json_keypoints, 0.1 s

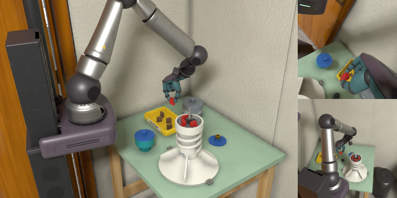R 420 119 889, -1 -5 -100, -54 84 -4, 10, tips 15 28 124, 15 61 125, 6 45 63, -10 43 56, -22 42 51. Base. Camera -4 -1044 1577, 24 84 -48, 96 -29 -4
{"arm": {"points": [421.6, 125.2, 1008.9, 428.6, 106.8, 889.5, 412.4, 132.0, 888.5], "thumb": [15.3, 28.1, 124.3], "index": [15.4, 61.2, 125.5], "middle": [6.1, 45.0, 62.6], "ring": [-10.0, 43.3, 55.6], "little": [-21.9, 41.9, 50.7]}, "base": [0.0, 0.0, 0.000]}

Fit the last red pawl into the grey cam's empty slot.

{"arm": {"points": [450.0, 50.5, 1035.0, 452.0, 37.4, 915.4, 444.0, 55.7, 914.9], "thumb": [17.2, 47.9, 118.3], "index": [18.9, 41.5, 118.5], "middle": [6.0, 45.0, 62.5], "ring": [-10.4, 42.7, 55.6], "little": [-21.5, 41.9, 50.7]}, "base": [-0.1, 0.1, 0.000]}
